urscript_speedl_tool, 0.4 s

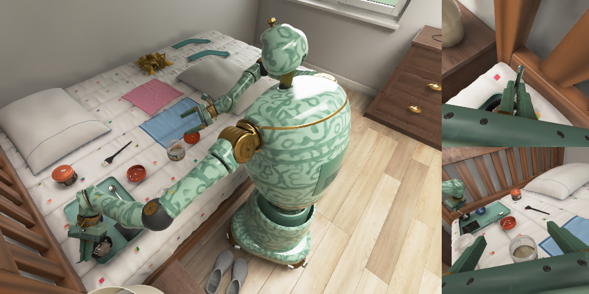R -149 712 744, -90 32 -31, -32 0 95, 110. L -451 831 196, -11 70 -71, -99 1 16, 7. Base. Camera 923, 2 76 65, 100 -2 0

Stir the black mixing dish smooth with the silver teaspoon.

speedl(in_tool([0.000, 0.000, 0.000, 0.00, 0.00, 0.00]), a=5) # right
rq_move(0) # right
speedl(in_tool([-0.028, -0.004, -0.013, -0.44, -0.16, 0.46]), a=5) # left
rq_move(255) # left
set_base([0.000, 0.000, 0.000])
